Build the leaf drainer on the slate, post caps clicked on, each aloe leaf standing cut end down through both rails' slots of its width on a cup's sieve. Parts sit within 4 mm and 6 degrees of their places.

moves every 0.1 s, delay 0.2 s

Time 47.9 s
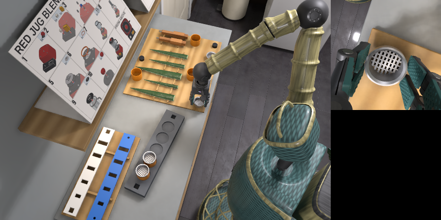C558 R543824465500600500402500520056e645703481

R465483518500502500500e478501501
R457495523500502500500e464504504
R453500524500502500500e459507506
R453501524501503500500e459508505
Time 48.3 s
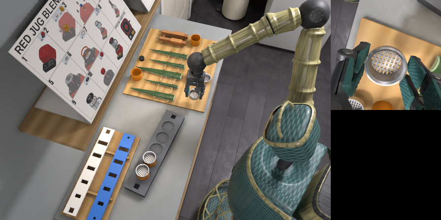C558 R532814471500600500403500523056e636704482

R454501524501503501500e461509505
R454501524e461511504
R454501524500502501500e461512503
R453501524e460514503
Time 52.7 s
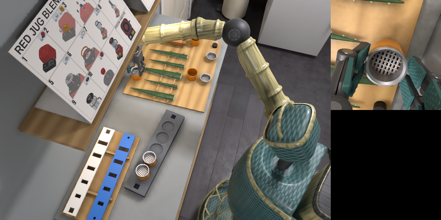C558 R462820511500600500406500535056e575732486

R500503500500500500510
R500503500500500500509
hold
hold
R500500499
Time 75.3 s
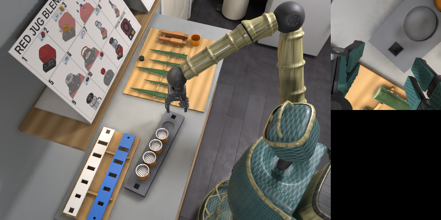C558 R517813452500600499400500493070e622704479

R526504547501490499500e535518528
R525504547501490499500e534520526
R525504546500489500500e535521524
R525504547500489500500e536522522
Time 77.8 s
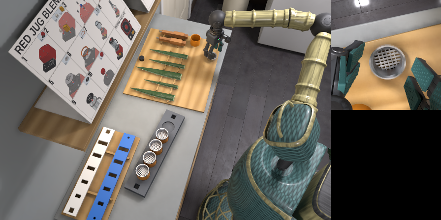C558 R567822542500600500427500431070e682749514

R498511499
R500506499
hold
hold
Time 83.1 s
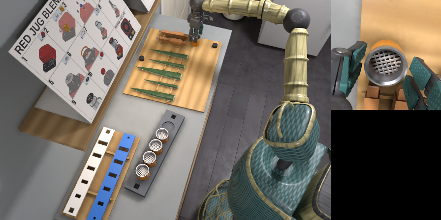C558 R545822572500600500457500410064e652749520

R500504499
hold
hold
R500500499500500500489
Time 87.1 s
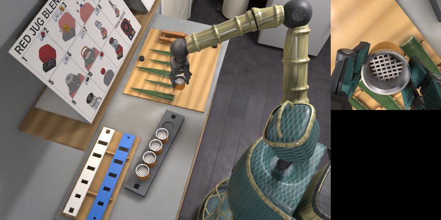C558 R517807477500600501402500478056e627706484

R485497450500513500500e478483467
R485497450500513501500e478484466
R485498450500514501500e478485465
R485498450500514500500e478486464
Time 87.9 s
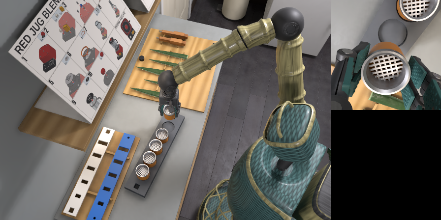C558 R505807433500600501402500519056e606693454

R498523498e486505501
R499513499
hold
hold
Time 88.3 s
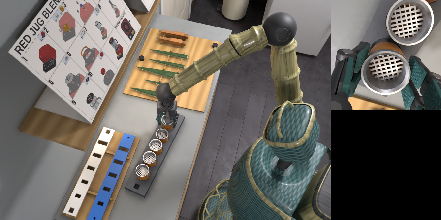C558 R503817429501600500403501523056e600695452

hold
R500500501
hold
hold
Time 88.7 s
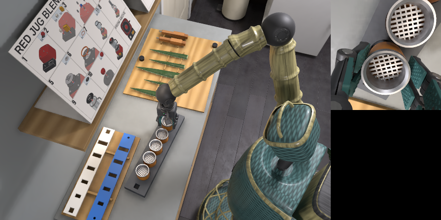C558 R503817429500600500403500523056e601695452

R500501501
hold
hold
hold
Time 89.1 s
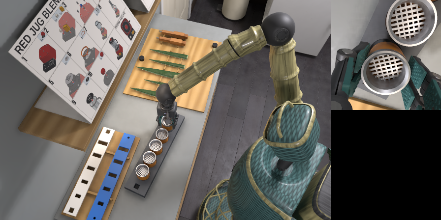C558 R503817430500600500403500523056e600695453

R501504499
R501509499
R501511499
R500509500
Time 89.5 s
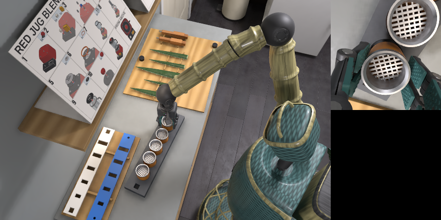C558 R504819429500600500403500523056e599695452

R500505500
R500501500
hold
hold
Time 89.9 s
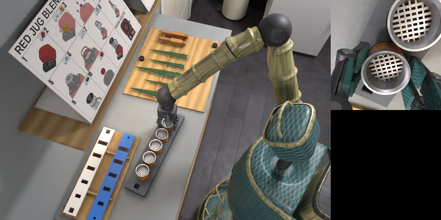C558 R504822429500600500403500523056e598695452

hold
hold
hold
R500499499
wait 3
R500500499500500500514
hold
hold
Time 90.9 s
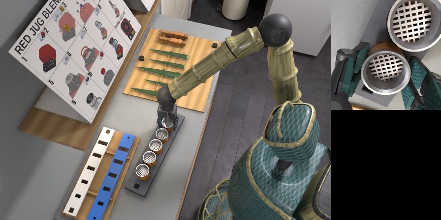C558 R504822429500600500403500523056e598695452

hold
hold
hold
R500487500e508499503
R500475503500501500500e515496503
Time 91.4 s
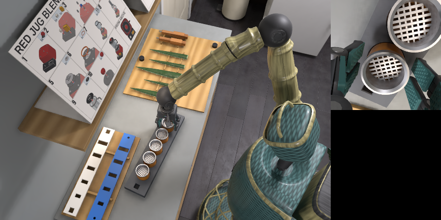C558 R504822429500600500403500523070e598695452

R501473517501505500500e517495502
R501479532502510499500e514496502
R501489545503513498500e509498502
R502497551504515498500e503500502
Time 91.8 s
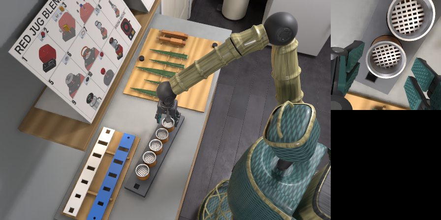C558 R504812434500600501404500528070e605693453

R503501553505516498500e500501502
R503502553505516497500e497501501
R503502553504516497500e495502502
R503502553504516497500e493503503
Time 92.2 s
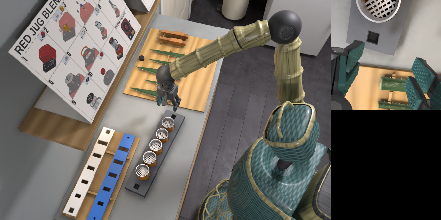C558 R505811457505600506413501549070e606694455

R503501553505516497500e491504504
R503501553505516497500e490506504
R503502553504516497500e488507506
R502502553504516497500e485509508
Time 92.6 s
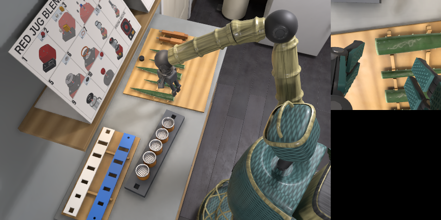C558 R507812481511599509428502569070e602696457

R502502553504516496500e484510509
R503502553504516496500e483513511
R502501553503516496500e482514512
R502502552503516496500e481516514
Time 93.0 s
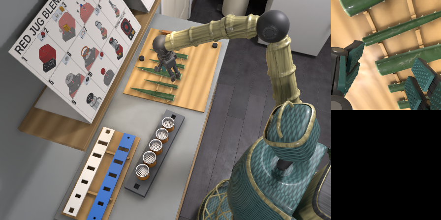C558 R509812504518598509447502585070e596701463

R502502552503515496500e480519516
R502502552503515496500e480521517
R502501552502516496500e480524519
R502501552502516496500e480527522
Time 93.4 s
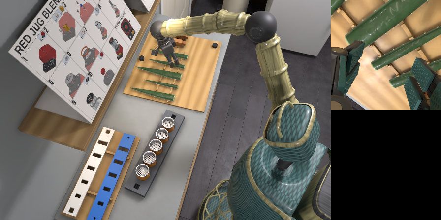C558 R510813528526596506470502595070e588709470

R502502552502515495500e480531523
R502502552501515495500e479535525
R502502552501516496500e479539527
R502502552501516496500e479544528
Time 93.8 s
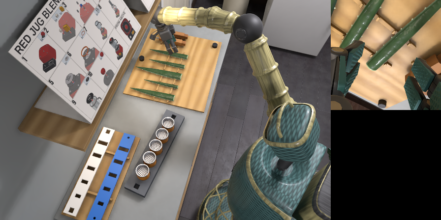C558 R512814551534594500494502600070e579723481

R501502549501515496500e479549528
R500502547501513496500e480555528
R501502538501511496500
R501502527501508497500
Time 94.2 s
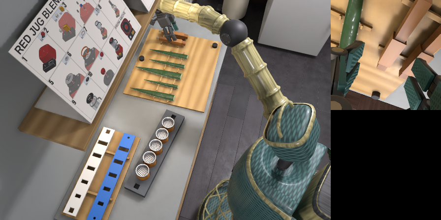C558 R513814574538592492518501598070e571745494

R500501514501504498500
R500500504
R500499499500500500500
hold
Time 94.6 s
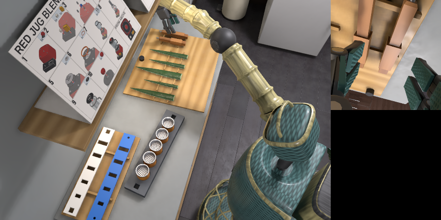C558 R514815585541591488529500596070e567758499

R500500500500500500468
R500508502
R501516504500499500468
R501522504
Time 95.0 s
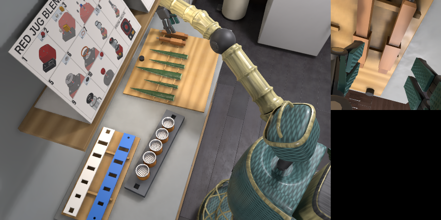C558 R514815585541591488529500596063e567759500

R500523502
R500521500
R500518499
R500511499
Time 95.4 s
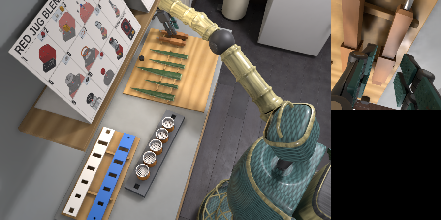C558 R514824587541590488528500596037e566762501

R500504500
hold
R500499499500500500482
hold
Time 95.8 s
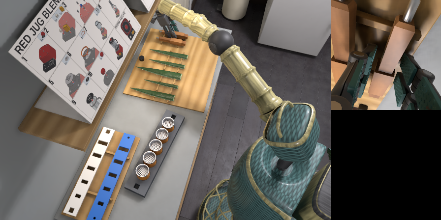C558 R514829587541591488528500596037e566763501

hold
hold
hold
hold
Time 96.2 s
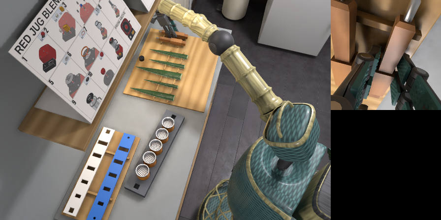C558 R514829586541591488528500596025e566763501

R500486499501500500490
R500473497
R498463485
R496462472e508462485
R494468461
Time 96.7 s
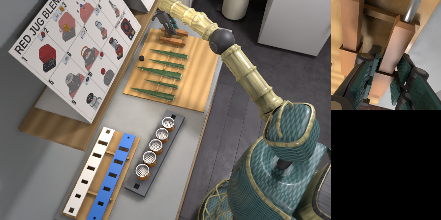C558 R514820584540591488528500596025e567756498

R493477453
R491483450
R491484449
R492485449499499502500
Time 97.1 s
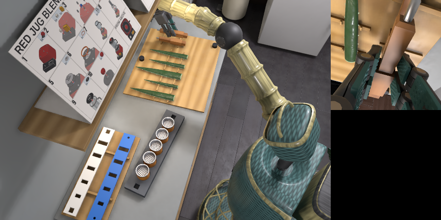C558 R510809565541591489528499596025e570736487

R491485449499498504500e513465474
R491486449499497505500e516467475
R491487449499495506500e517468474
R490488448498493508500e519469475
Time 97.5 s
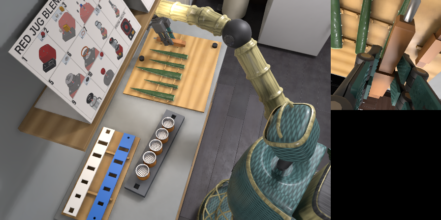C558 R506803542536593490524501597025e575720474

R490488448498492510500e522470477
R490490449498491511500e526471479
R490491449498490513500e528474481
R490491449498489513500e530476483
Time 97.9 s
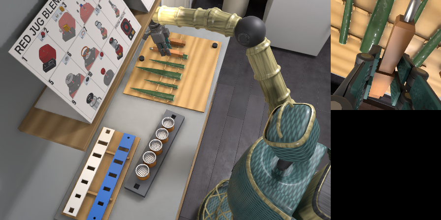C558 R502798519524597493511505599025e584707463

R491490449498489513500e531479486
R490490449498490514500e530482488
R489491448498490514500e529485490
R489491448497489513500e527487494
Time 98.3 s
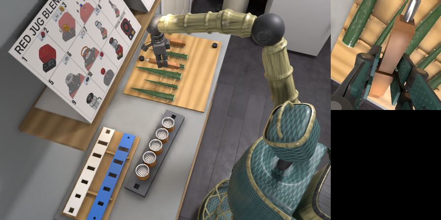C558 R497794496506600494494506600025e597697455

R490492448497489513500e526490497
R489493449496489513500
R489494448495489513500
R489494447495489513500e519497506
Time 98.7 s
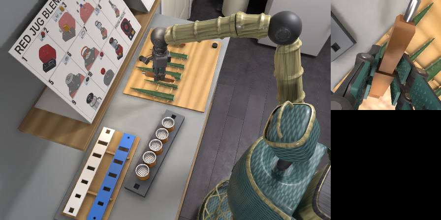C558 R492790473488599490476507597025e608692452

R489495447495489513500e517499510
R489495448494489513500e513502513
R489497447493489512500e509505516
R489498447493489512500e505507519
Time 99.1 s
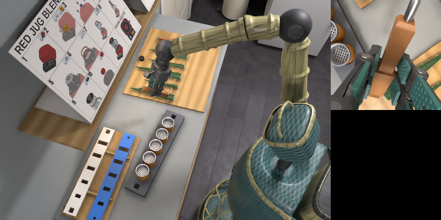C558 R488788449472594481459506591025e615691454

R489498447492489512500e501510522
R489498447491489511500e496512524
R489499446491489511500e491515526
R489500446491489511500e487518529
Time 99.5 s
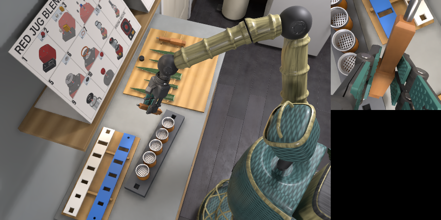C558 R483787426461586466443506582025e615694461

R490501447490488510500e481522530
R489502447489488510500e476526531
R489502447489489510500e471530532
R489502446489489510500e467533531
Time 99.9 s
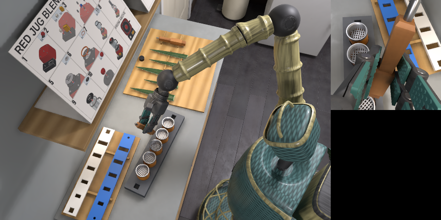C558 R479788405457576451430506572025e610699468

R490501447489488510500
R490502446489488510500
R489502446489488510500
R489502448489489510500
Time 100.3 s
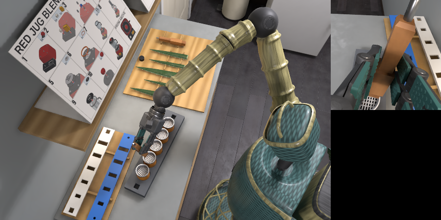C558 R475789378457559432417504556025e592716481

R490503452489490509500
R494509468492493506500
R496515486496497503500
R498511496498499502500
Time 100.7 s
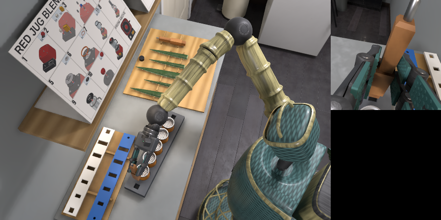C558 R471791358462545419410500543025e574733487

R499504499
hold
hold
R498509501e496508503
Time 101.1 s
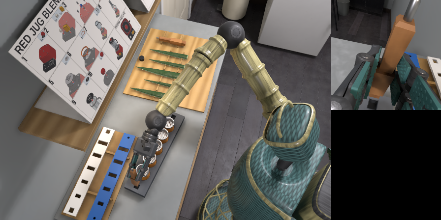C558 R471794357462543418409499542025e571737488

R497519502500501500500e493514506
R497523503
R498523503500501500500
R499520502
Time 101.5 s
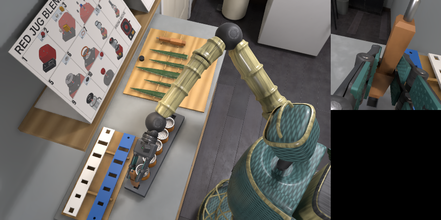C558 R470801358461543418410499543025e569742490

R500517501
R500514500
R500513499
R500514499
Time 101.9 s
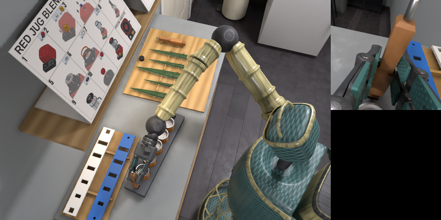C558 R469808359460543419410499543025e567746491

R499513499
R500506499
hold
R499501499
